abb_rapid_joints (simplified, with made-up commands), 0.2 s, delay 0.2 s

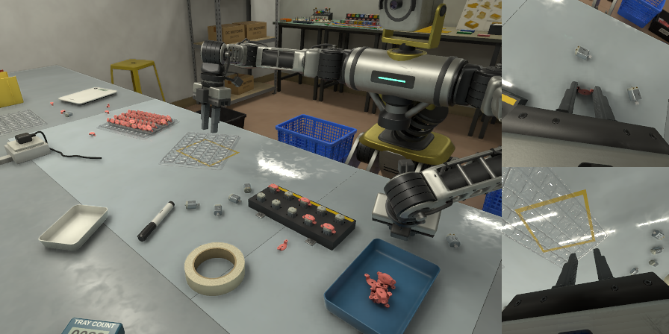R joints 95 73 -82 102 -91 93 -151, 447 -378 110, 18 0 -98, 0 100 0, 31. L joints 90 35 -103 74 124 -103 51, 408 191 18, -63 -14 -77, -23 97 0, 30. Torso joints 242. Base. Camera 1046 352 486, -64 -60 -48, -68 73 -2
T_ROB_R: MoveAbsJ [94.8,73.0,-82.5,102.2,-91.0,92.7,-150.8], v10, fine, tool0;
T_ROB_R: g_MoveTo 30.5;
T_ROB_L: MoveAbsJ [89.7,35.4,-102.9,73.7,124.3,-103.1,51.2], v10, fine, tool0;
T_ROB_L: g_MoveTo 29.9;
Set_torso [241.7];
Set_base [0.0,0.0,0.0];

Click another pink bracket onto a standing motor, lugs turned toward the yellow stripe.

T_ROB_L: MoveAbsJ [89.6,35.4,-102.9,73.7,124.3,-103.0,51.1], v10, fine, tool0;
T_ROB_L: g_MoveTo 0.0;
Set_base [0.2,-0.1,0.0];
